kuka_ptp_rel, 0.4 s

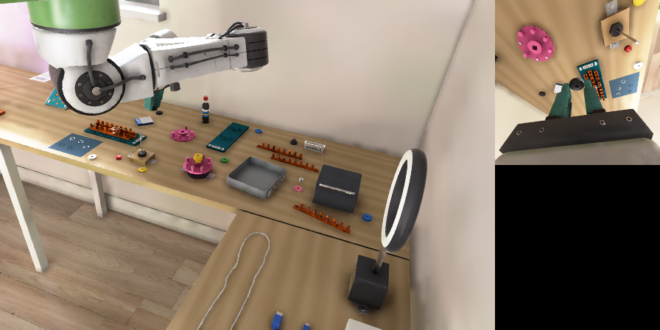R joints 18 93 -103 122 82 -61 8, 706 325 148, -3 29 -96, -99 -14 -1, 27. Torso joints 383. Base. Camera 7 -635 684, 66 51 -55, 64 -76 7

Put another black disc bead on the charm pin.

PTP_REL {A1 5.54, A2 3.84, A3 3.16, A4 12.58, A5 4.90, A6 -0.55, A7 -7.18}
GRIP(0.4)
